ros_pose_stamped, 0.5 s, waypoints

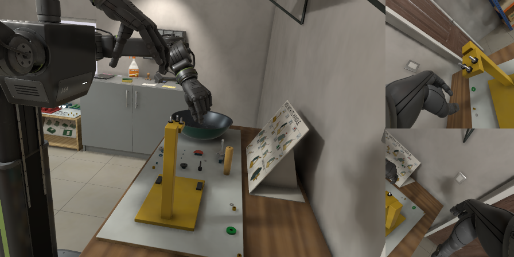R 433 -308 464, 0 0 -100, 100 0 0, 81, tips 13 -10 103, 18 89 104, 3 90 105, -11 90 102, -24 88 86. L 524 -39 288, 25 3 -97, -55 83 -11, 9, tips 12 -24 105, 13 -55 105, 6 -37 62, -8 -34 55, -18 -32 50. Base. Camera 609 -833 538, -12 94 -33, 99 15 8
right_pose: {position: {x: 0.4327, y: -0.3077, z: 0.4644}, orientation: {x: -0.707, y: -0.707, z: 0.000, w: 0.001}}
right_gripper: {position: 0.0806}
right_thumb: {thumb_x: 0.0125, thumb_y: -0.0104, thumb_z: 0.1033}
right_index: {index_x: 0.0177, index_y: 0.0890, index_z: 0.1043}
right_middle: {middle_x: 0.0033, middle_y: 0.0896, middle_z: 0.1053}
right_ring: {ring_x: -0.0105, ring_y: 0.0899, ring_z: 0.1022}
right_little: {little_x: -0.0237, little_y: 0.0878, little_z: 0.0858}
left_pose: {position: {x: 0.5245, y: -0.0386, z: 0.2880}, orientation: {x: -0.294, y: 0.947, z: -0.021, w: 0.124}}
left_gripper: {position: 0.0094}
left_thumb: {thumb_x: 0.0123, thumb_y: -0.0237, thumb_z: 0.1048}
left_index: {index_x: 0.0130, index_y: -0.0547, index_z: 0.1052}
left_middle: {middle_x: 0.0057, middle_y: -0.0368, middle_z: 0.0619}
left_ring: {ring_x: -0.0083, ring_y: -0.0337, ring_z: 0.0553}
left_little: {little_x: -0.0175, little_y: -0.0323, little_z: 0.0502}
base: {forward: 0.0000, left: 0.0000, turn_left: 0.000}

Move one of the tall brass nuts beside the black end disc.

right_pose: {position: {x: 0.4325, y: -0.3077, z: 0.4644}, orientation: {x: -0.707, y: -0.707, z: 0.001, w: 0.001}}
left_pose: {position: {x: 0.6300, y: 0.0266, z: 0.1295}, orientation: {x: -0.382, y: 0.923, z: -0.026, w: 0.033}}
left_gripper: {position: 0.0093}
left_thumb: {thumb_x: 0.0124, thumb_y: -0.0236, thumb_z: 0.1048}
left_index: {index_x: 0.0130, index_y: -0.0549, index_z: 0.1052}
left_ring: {ring_x: -0.0083, ring_y: -0.0336, ring_z: 0.0551}
left_little: {little_x: -0.0173, little_y: -0.0323, little_z: 0.0503}
